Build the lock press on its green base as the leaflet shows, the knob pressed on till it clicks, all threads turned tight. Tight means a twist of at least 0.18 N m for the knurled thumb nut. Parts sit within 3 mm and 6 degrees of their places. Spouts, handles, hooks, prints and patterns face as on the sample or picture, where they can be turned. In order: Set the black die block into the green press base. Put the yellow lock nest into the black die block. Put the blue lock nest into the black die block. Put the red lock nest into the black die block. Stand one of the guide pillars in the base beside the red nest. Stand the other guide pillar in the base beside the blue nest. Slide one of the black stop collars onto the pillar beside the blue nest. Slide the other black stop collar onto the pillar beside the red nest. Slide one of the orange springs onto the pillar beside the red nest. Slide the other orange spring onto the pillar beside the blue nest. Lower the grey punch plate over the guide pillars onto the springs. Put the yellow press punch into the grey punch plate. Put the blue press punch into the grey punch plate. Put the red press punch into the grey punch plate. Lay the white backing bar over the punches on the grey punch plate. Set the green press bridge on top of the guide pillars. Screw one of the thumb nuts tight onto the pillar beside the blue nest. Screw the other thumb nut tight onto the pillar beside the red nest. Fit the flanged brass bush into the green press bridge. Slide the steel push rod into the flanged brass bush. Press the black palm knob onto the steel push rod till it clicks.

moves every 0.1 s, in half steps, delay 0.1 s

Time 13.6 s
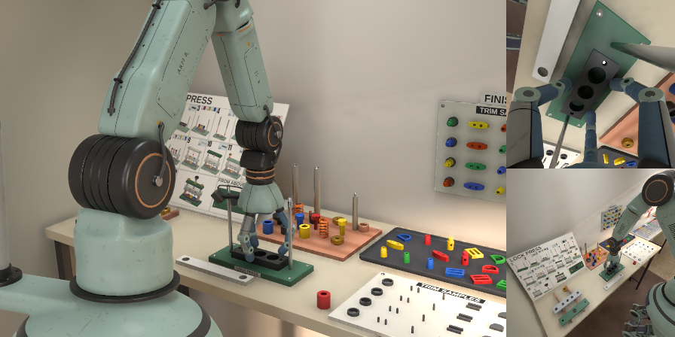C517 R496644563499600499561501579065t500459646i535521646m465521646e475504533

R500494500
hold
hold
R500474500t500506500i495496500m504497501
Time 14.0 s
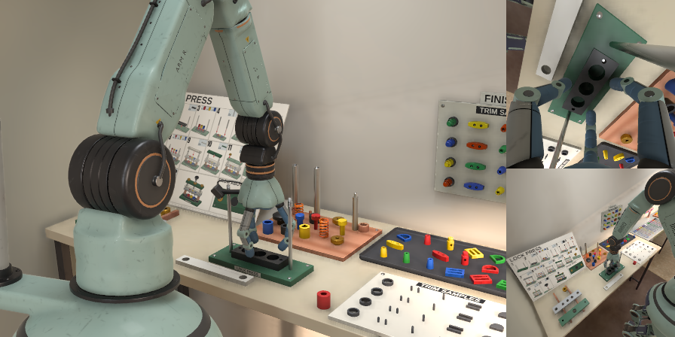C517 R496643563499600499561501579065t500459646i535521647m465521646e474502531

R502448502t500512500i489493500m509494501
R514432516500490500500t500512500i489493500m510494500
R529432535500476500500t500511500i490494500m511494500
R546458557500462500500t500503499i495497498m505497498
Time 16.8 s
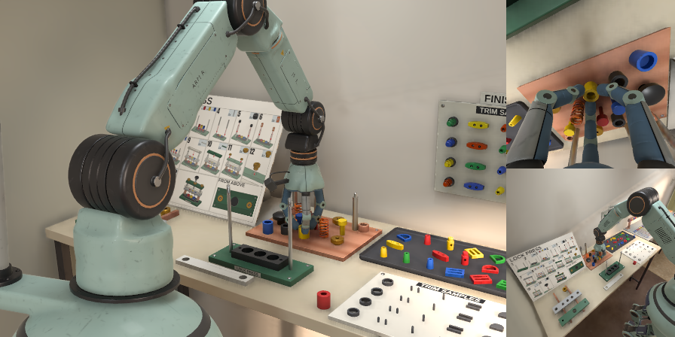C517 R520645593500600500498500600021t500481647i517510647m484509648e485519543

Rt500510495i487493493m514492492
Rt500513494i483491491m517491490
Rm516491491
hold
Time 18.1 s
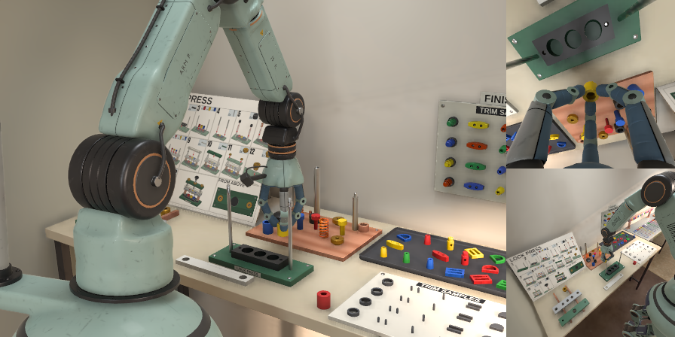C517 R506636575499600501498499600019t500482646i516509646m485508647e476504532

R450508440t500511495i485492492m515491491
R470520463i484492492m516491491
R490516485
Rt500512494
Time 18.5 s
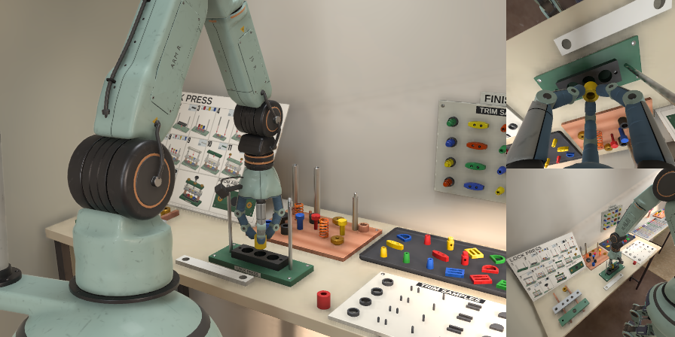C517 R495637562499600502498498600019t500482646i516509646m485508646e471498526

hold
hold
R500504502496500500500
R502508502496498498500
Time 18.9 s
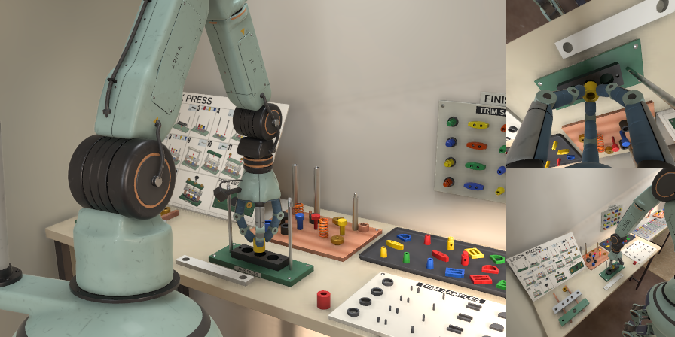C517 R494638562499600502498498600019t500483646i516509646m485508646e472499527

R502508500
R500508500
R500508500
R500508500
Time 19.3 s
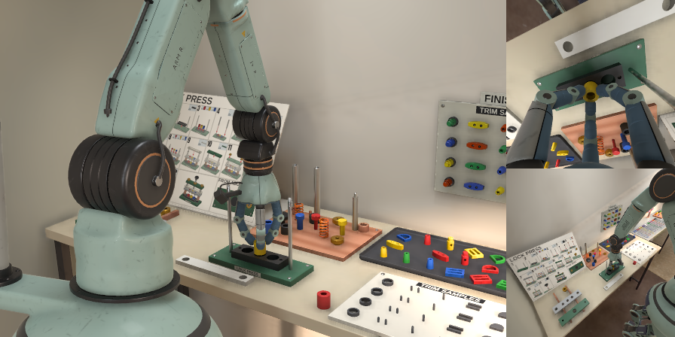C517 R495640562500600500497500600019t500483646i516509646m485508646e472500528

R500506500
hold
hold
hold
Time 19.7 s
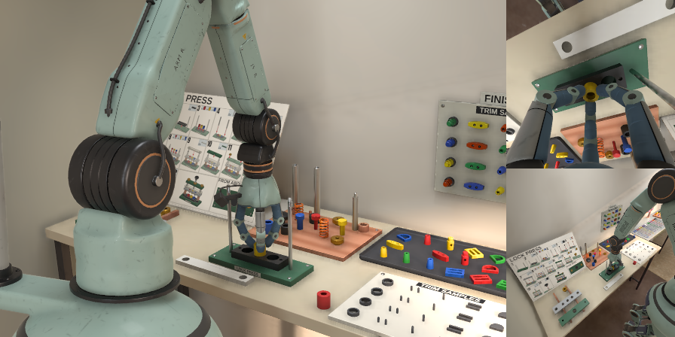C517 R495641562500600500497500600019t500483646i516509646m485508646e473500529

R500506500
R500514500
R500514500
R500510502
hold
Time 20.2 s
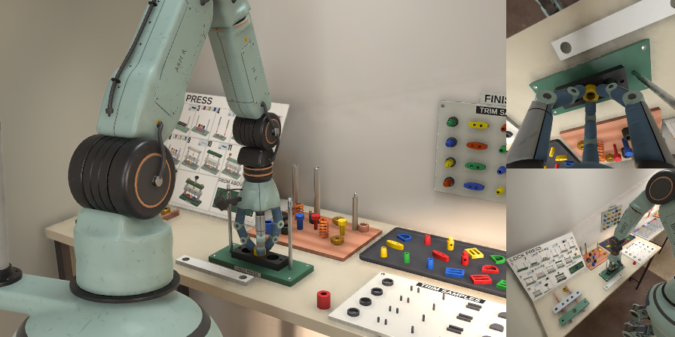C517 R495643562500600500497500600019t500483646i516509646m485508646e474502531

R500502500
hold
hold
R500502500498496500500t500506497i492495496m508495496
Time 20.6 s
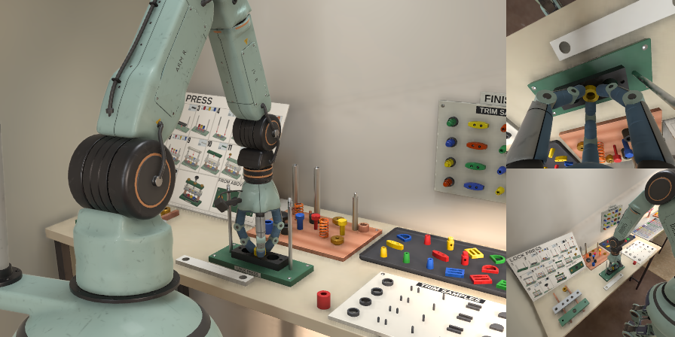C517 R495644562500600500497500600019t500483646i516509646m486508646e474502531

R500500500498494500500t500499500i499500500m501500500
R500498500500496500500t500498500i502501500m498501500
R500492500t500496500i503502500m496502500
R500472500i503502500
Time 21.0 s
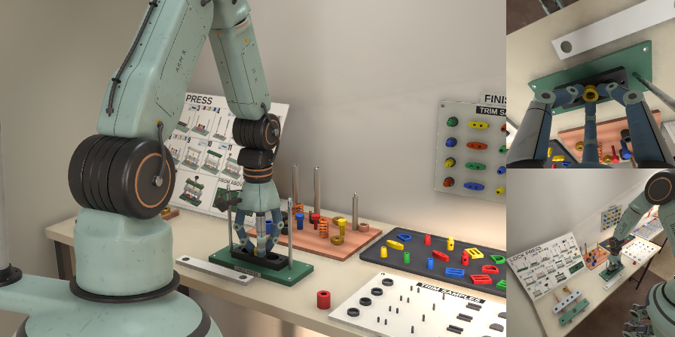C517 R495644562500600499494501600022t500480646i517509647m484509647e474502531

R500446500m497502500
R500422498m497502500
R500406498t500499500i501501500
R502400504498496500500
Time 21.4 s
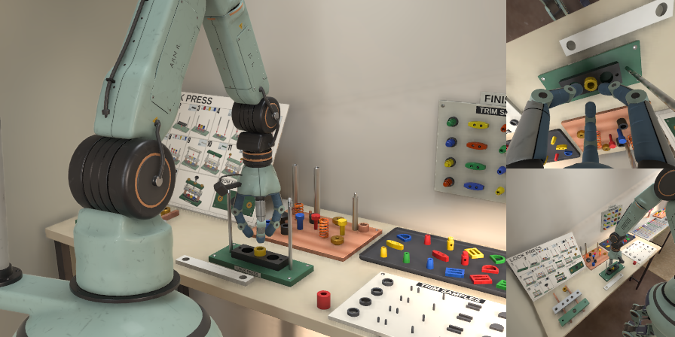C517 R495633562500600500494500600029t500478646i520511647m481511647e469496524

R503408514498488500500t500499501
R505446547494468499500
R508492579490448497500
R510526596488436499500
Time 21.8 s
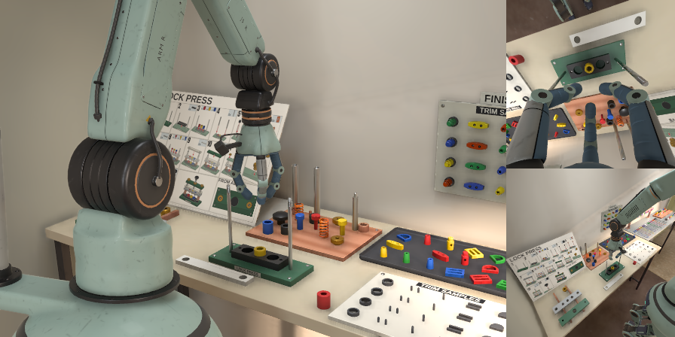C517 R495615566500600498483502598031t500476647i521512647m479512647e463490515

R510538596490436499500
R510542596490436501500
R508544593490436501500
R508556579492446501500
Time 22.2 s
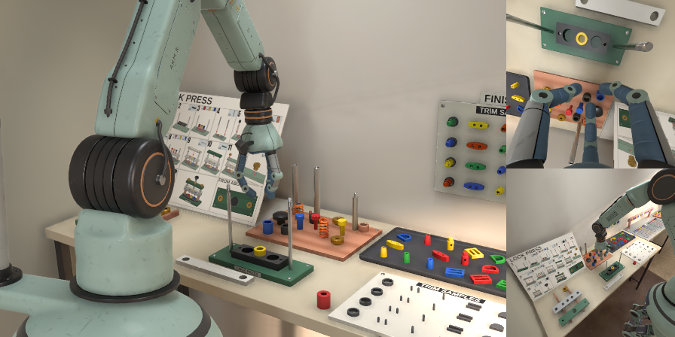C517 R498622587503599490438510578031t500476647i521512647m479512647e468502533

R507568565492456501500
R504566539496474502500
R502554516500488500500
R502530502
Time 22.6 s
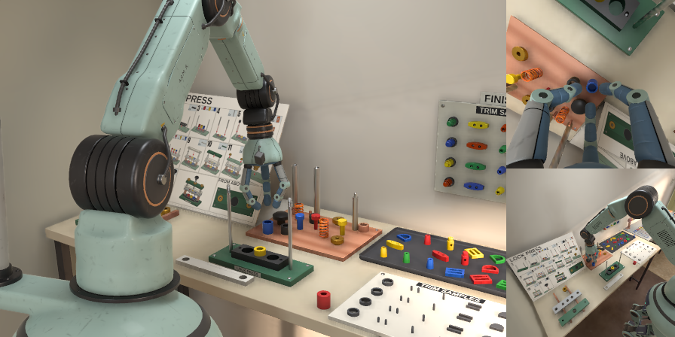C517 R499635600506599485417513554032t500476647i521512647m479512647e471516548

R500510498
hold
hold
R500514502
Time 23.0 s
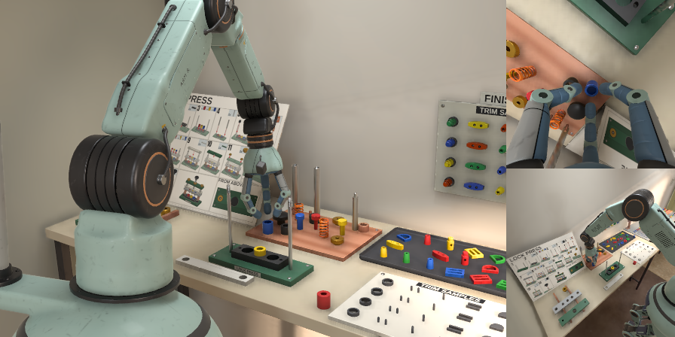C517 R499639601506599486416513552032t500476647i521512647m479512647e472518549

R500526502502502500500
R500530500
R500526500
R500516500
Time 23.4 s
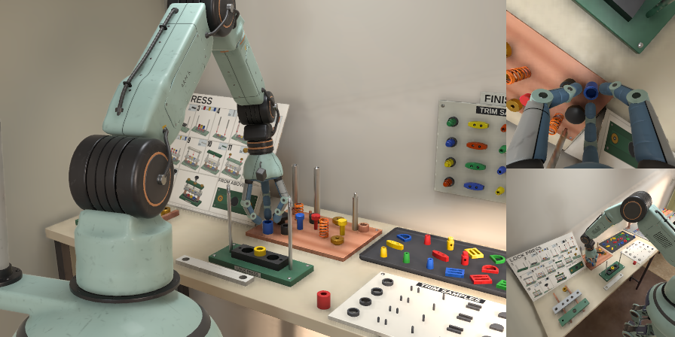C517 R499643601506599487416512553032t500476647i521512647m479512647e472520551

hold
hold
hold
Rt500506500i496498500m504498500
hold
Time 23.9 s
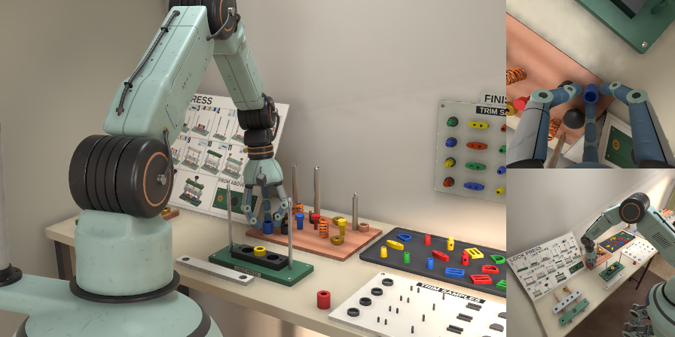C517 R499645601506599487416512553031t500477647i521512647m479512647e473522552

Rt500506500i496498500m504498500
Rt500506500i495498500m504498500
Rt500501500i495497500m501500500
Rt500504498i496497498m505497498
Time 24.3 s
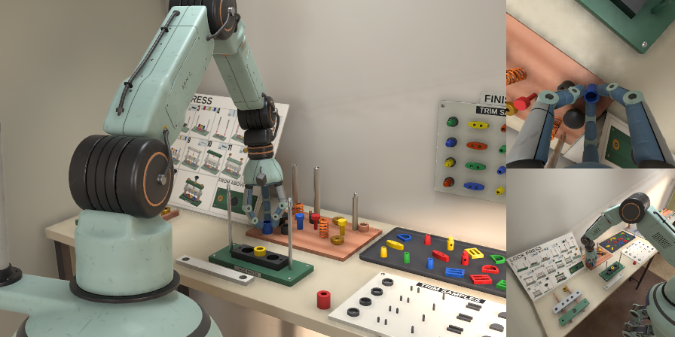C517 R499645601506599487416512553022t500483647i517510647m483510647e473522552

Rt500509495i490494494m511493494
Rt500511495i489493493m513492493
Rt500509496
Rt500509496m512493494
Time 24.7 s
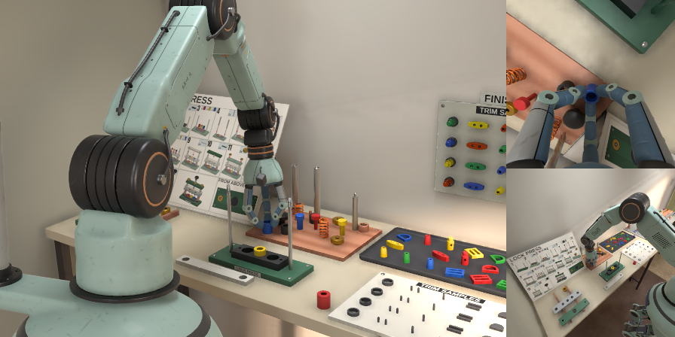C517 R499645601506599487416512553020t500484647i515509646m483509646e473522552

hold
hold
R500476496
R501454488500498500500
R503454456500494500500
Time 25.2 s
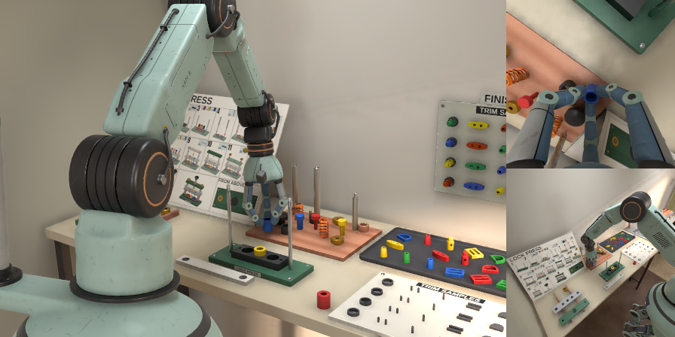C517 R499642600506599487416512553019t500484647i515509646m483509646e472520551

R502472422502490500500
R504480404502488500500
R504482402502486500500i489493494
R504484400502486500500t500511495i487492493m514492493
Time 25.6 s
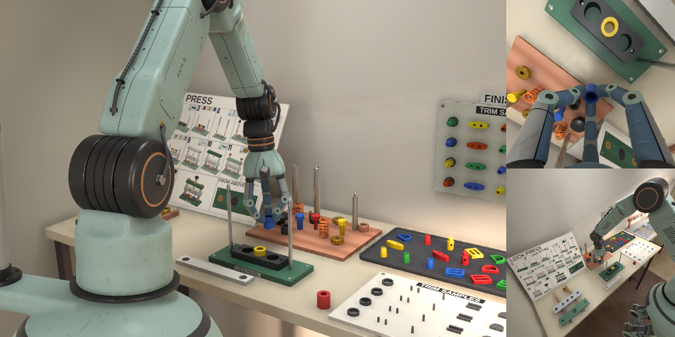C517 R500636584507599489412511547019t500484647i515509646m483509646e471509541

R504484400502486500500m515492492
R504492402500486500500t500513494i485491492m517491491
R503502412500488500500
R502520440i485491491m516491491
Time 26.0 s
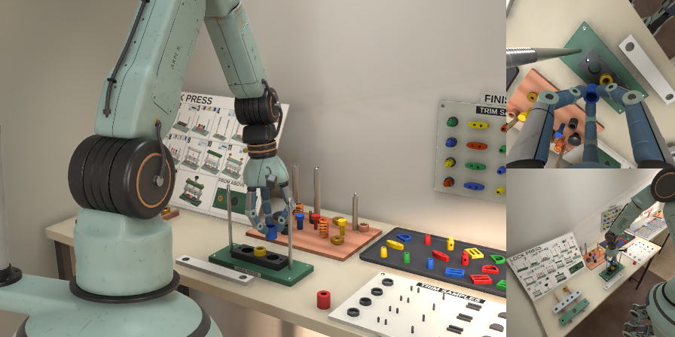C517 R501633562508599492408511538019t500484646i515509646m484510646e470499528

R501534474500498500500
R501528494
hold
R500500500
